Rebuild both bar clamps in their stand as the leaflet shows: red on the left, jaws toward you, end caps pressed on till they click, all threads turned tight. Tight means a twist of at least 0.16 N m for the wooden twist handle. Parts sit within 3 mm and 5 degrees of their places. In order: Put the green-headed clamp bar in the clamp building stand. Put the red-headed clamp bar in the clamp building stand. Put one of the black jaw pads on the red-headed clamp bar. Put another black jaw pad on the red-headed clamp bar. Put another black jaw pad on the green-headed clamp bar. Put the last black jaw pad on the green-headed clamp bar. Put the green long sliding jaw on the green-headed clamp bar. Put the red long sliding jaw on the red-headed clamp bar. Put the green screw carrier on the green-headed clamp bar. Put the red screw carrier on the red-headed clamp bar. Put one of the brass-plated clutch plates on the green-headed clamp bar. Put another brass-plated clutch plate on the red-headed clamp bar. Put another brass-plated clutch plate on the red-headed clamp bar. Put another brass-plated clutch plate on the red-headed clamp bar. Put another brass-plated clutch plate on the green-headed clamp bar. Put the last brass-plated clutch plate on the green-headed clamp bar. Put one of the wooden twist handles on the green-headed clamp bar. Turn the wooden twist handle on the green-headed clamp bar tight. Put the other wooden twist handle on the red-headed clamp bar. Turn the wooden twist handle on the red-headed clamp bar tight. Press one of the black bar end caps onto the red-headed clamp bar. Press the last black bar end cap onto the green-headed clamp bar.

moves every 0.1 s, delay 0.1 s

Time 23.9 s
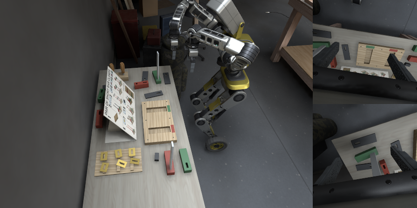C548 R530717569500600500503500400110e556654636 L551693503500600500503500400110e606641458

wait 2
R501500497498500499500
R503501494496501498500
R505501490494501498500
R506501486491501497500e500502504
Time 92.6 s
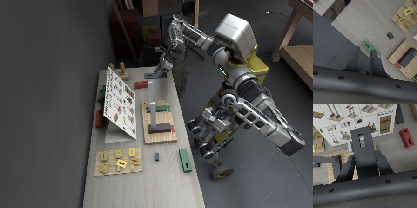C548 R499702493443582494490500599045e531658568 L552697377466591476442500581024e629677360

R502500483500500501500
R503501480
R502503484
R501505491
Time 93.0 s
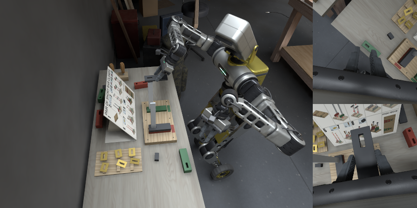C548 R500702486442582494490500600045e529657561 L552697377466591476442500581024e629677360

R501506497
R501508499
R500511499
R500516500
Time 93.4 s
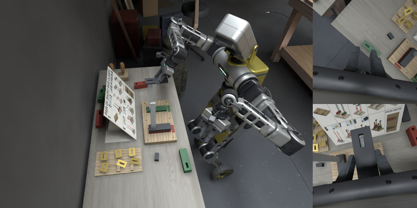C548 R500705484442582494490500600045e528658559 L552697377466591476442500581024e629677360

R500528500
R500540500
R500549500e492520496
R501553500e492522494
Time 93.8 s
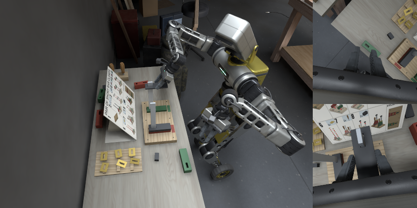C548 R500717483442582494490500600045e526664558 L552697377466591476442500581024e629677360

R501554500e492525493
R500555500e492529493
R500554500e494529490
R501553500
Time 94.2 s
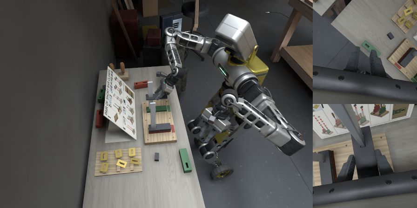C548 R500740483442582494490500600045e522675555 L552697377466591476442500581024e629677360

R501545501
R500535501
R500524500
R501515500
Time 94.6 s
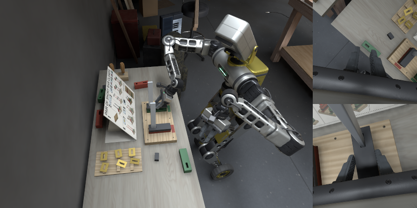C548 R500760484442581494490500600045e521686552 L552697377466591476442500581024e628677360

R500506500
R500502500
hold
hold
R500501500500500500521
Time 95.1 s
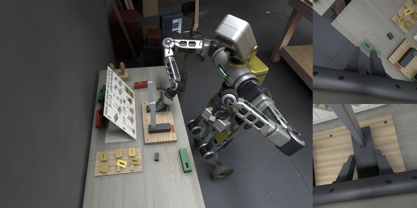C548 R500764484442581494490500599045e521688551 L552697377466591476442500581024e628677360

hold
hold
hold
R502495500
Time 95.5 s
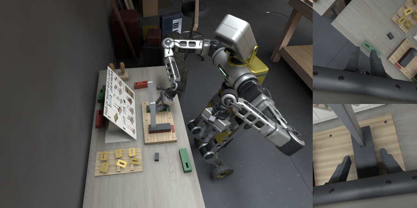C548 R500764483442582494490500599066e521688551 L552697377466591476442500581024e628677360

R506488501
R510478502
R514470502
R507473512
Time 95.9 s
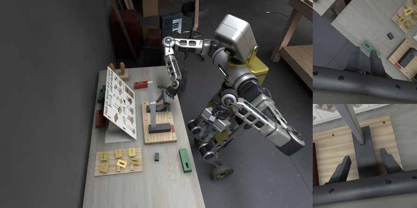C548 R503759484442581494490500599066e521686552 L552697377466591476442500581024e628677360

R491487530500500501500
R477498543e513493546
R472501547
R470501546500500501500
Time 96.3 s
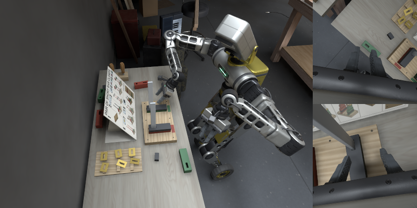C548 R500752495442581494490500599066e524681565 L552697377466591476442500581024e629677360

R469502546
R467502545500500501500
R466501543500500502500
R464502542
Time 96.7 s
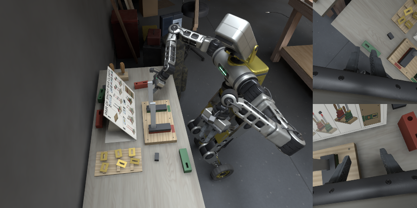C548 R487753515441580494490500599066e534681583 L552697377466591476442500581024e629677360

R463503542500500502500
R462503541
R462504539500500501500
R460504537500501502500
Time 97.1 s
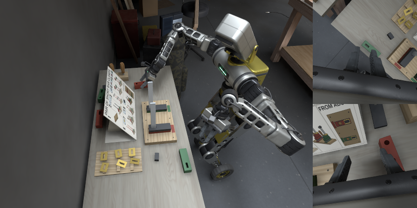C548 R471754533439579494490500599066e541682592 L552697377466591476442500581024e629677360

R459505536
R457507533500500501500
R455508529
R459511514500500502500
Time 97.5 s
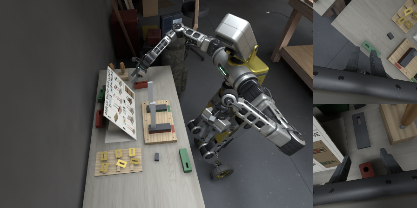C548 R453756549437578494490500600066e540684591 L552697377466591476442500581024e629677360

R468513490
R482512476
R495507475
R501503483
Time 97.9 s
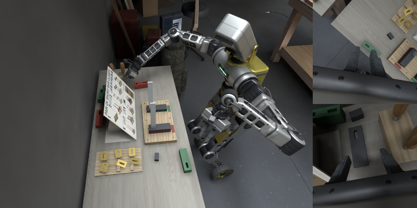C548 R439761548436577494490500599066e532687581 L552697377466591476442500581024e629677360

R502501492
hold
hold
R500500499
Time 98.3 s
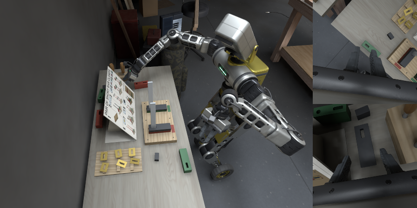C548 R439762544436577494490500600066e531688579 L552697377466591476442500581024e629677360

R501505499
R501513499
R501520500499500500500
R501524500
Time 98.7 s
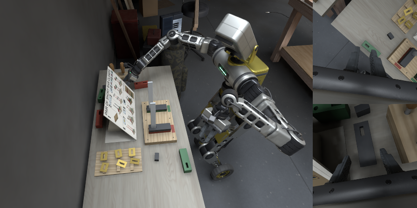C548 R440766544436577494490500600066e530689579 L552697377466591476442500581024e629677360

R501523500
R500517500
R500510500
hold
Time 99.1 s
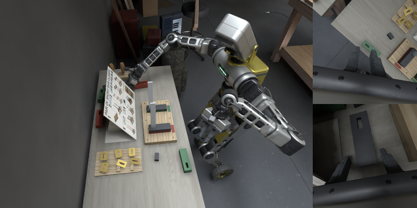C548 R440774544436577493490500600066e529694576 L552697377466591476442500581024e629677360

hold
hold
R500500500500500500460
R500500500500500500460
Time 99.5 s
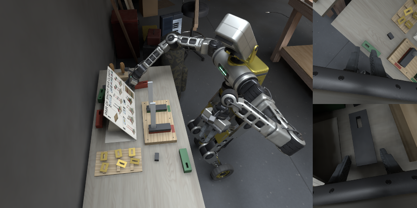C548 R440775544436577493490501600060e529694576 L552697377466591476442500581024e629677360

R500500500500500500460
R500500500500500500490
R500495501500500500490
R499487503500500500490
R498477510
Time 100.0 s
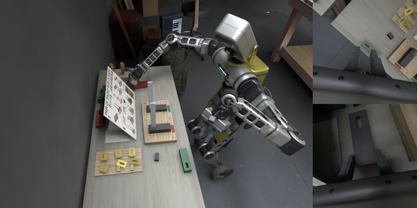C548 R440774544436577493490501600045e529694576 L552697377466591476442500581024e629677360

R497468520
R500460525
R506454523e517477524
R513451515e520478525
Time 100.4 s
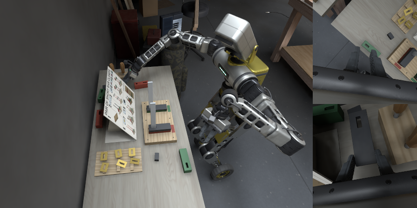C548 R440761551436577493490501600045e533688583 L552697377466591476442500581024e629677360

R520451506e522480524
R526454497
R530456490
R533460484
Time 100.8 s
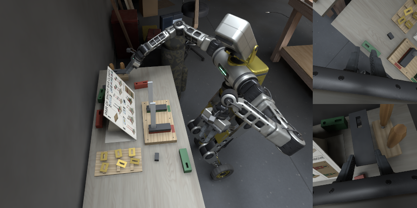C548 R448740555436577493490501599045e543679594 L552697377466591476442500581024e629677360

R535463479
R535467475
R535469472
R536472469
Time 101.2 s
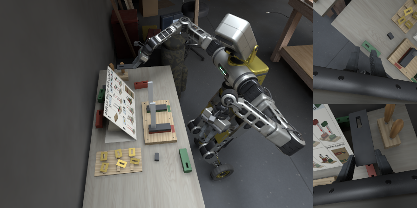C548 R463724546436576493490500599045e550676599 L552697377466591476442500581024e629677360

R536474467
R536477465e495483492
R535479463
R535481461
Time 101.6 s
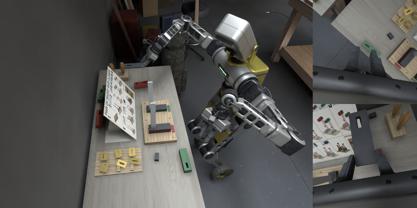C548 R478713533436577493490501599045e550672598 L552697377466591476442500581024e629677360

R534483459
R532485457
R531488456e482472465
R529491456e484472461
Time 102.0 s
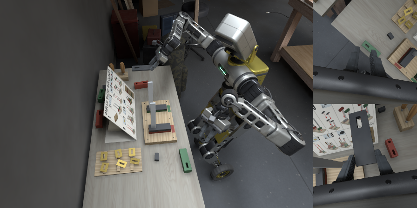C548 R493705515436577493490500600045e544662589 L552697377466591476442500581024e629677360

R527493458
R521496464
R514498473
R507499484
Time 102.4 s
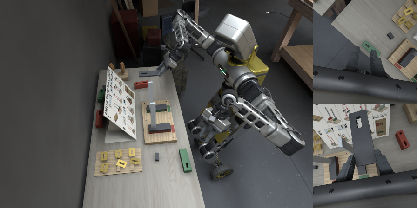C548 R504702497436577494490500600045e537652573 L552697377466591476442500581024e629677360

R503499494
hold
hold
hold
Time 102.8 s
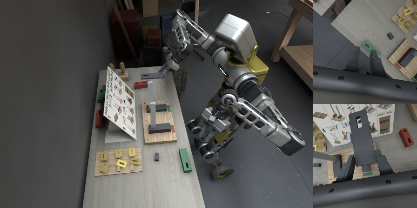C548 R506702493436577493490501600045e536651568 L552697377466591476442500581024e629677360

R503500495
R507500490
R512500485500499500500
R514501483
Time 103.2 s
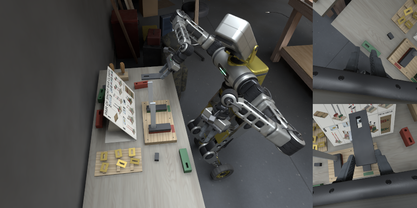C548 R507702491436577493490501600045e535650566 L552697377466591476442500581024e629677360

R512503486
R507505491
R503507496
R501508499
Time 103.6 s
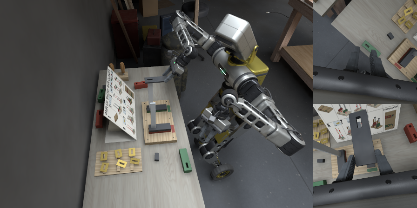C548 R512703485436577493489501599045e534648559 L552697377466591476442500581024e629677360

R500510500e499500498
R500514500
R500526500
R500538500
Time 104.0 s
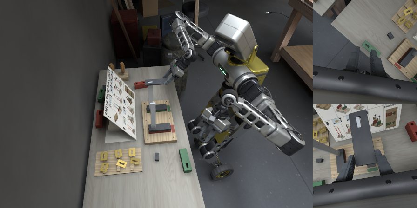C548 R512708485436577493489501599045e533649558 L552697377466591476442500581024e629677360

R500547500
R500551500
R500553500
R501553500
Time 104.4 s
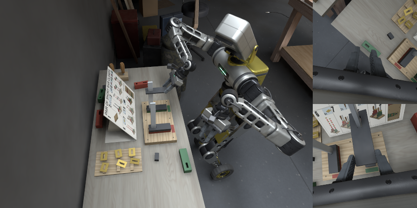C548 R512727485436577493489501599045e527658553 L552697377466591476442500581024e629677360

R501552500e489529483
R500551500
R500543500
R501534500
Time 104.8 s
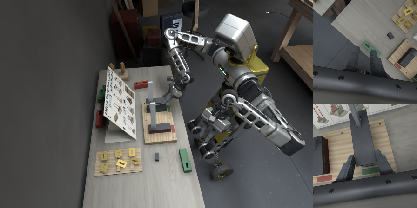C548 R512750485436577493489501599045e522671546 L552697377466591476442500581024e629677360

R501522500
R501514500
hold
R500502500
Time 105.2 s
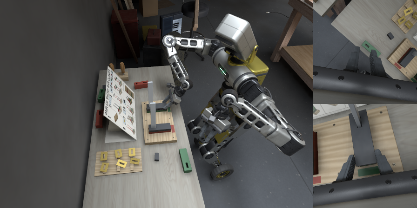C548 R513761485436577493489501599045e520679543 L552697377466591476442500581024e629677360

hold
hold
R500500500500500500516 L500500500500500500538
hold
hold
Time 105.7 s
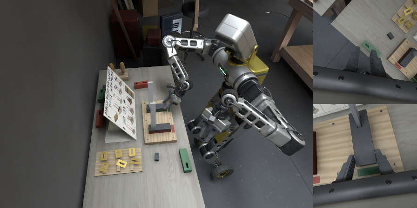C548 R513761485436577493489501599059e520680543 L552697377466591476442500581036e629677360

hold
R502496500 L498503502500499500500
R506488501 L494509505500497500500
R510478502 L491518509499493501500
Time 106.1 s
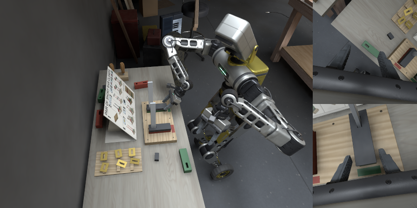C548 R513761485436577493489501599061e520679543 L552697378466591475441500581062e628677360

R514471504 L488528512499489502500
R504468509 L486536513498484502500
R483471519500501499500 L486541513497479502500
R468473528500502497500 L488544513497475502500
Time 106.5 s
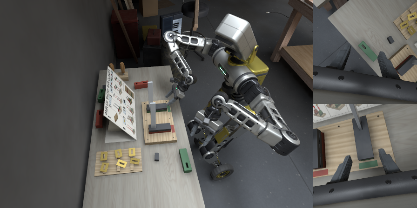C548 R517749487436577492489501599061e522672546 L547709382469590468429500570062e622676360

R464473532501502497500e519479552 L490546512497473503500e459499506
R466472534501502497500e522483549 L491547510496472503500
R468472536501503496500e524489547 L493547508496472502500
R470472538500503496500e526494544 L494547508496472501500
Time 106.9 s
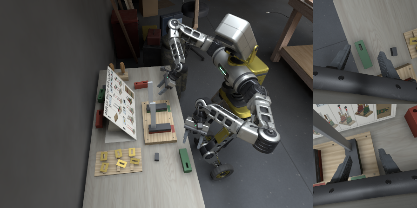C548 R503737500439579495492500600061e529663568 L542729387481586453407500538062e604676363

R472472539500503496500 L496548506496474501500
R474472541501503495500 L498546505496478501500
R476472542501504495500 L499542504497482500500
R479471543501504496500 L499534502498487500500
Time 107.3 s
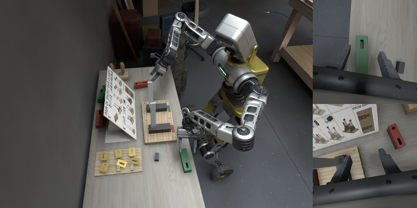C548 R490725517445583498496501600061e541662586 L540749390500583444400500500062e587684369

R483471544500503496500 L500525501499492500500
R488470545500503496500 L501515500500496501500
R493469546501503496500e520504517 L500506500
R503469544501503496500 L500502500
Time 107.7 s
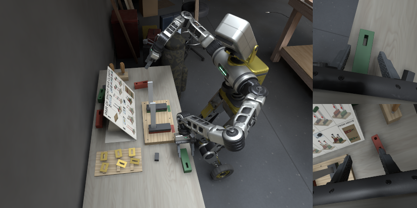C548 R483712537450587500502501600061e550666597 L540761390508582443401500486062e582690372

R517470539500503496500
R530475527500503496500
R541483509501502497500
R540490497501502498500
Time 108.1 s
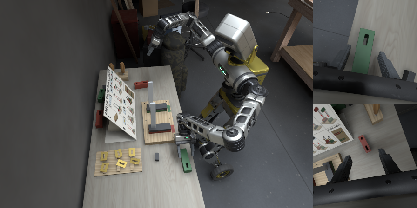C548 R490700553456590501505501600061e560670604 L540761390508582443401500486062e582691372

R530496493
R517500493501501499500
R507501496
hold
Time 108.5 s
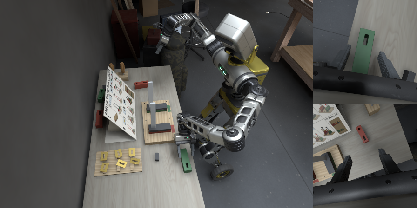C548 R503697551457590503507500600061e563672606 L540761390508582443401500486062e582691372

hold
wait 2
L499500500
hold
hold
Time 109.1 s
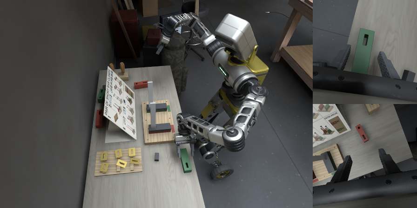C548 R503697551458591503507500600061e563672606 L540761390508582443401500486062e582691372

hold
L500508500
L500517500500500499500
L501523500
L501525500
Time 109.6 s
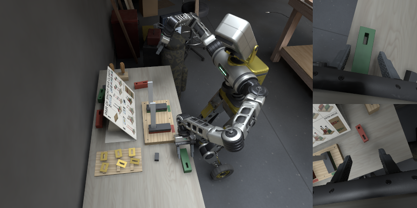C548 R503697551458591503507500600061e563672606 L540765390508582443401500486062e581692373

L500520500
L500513500
L500506500
L500502500
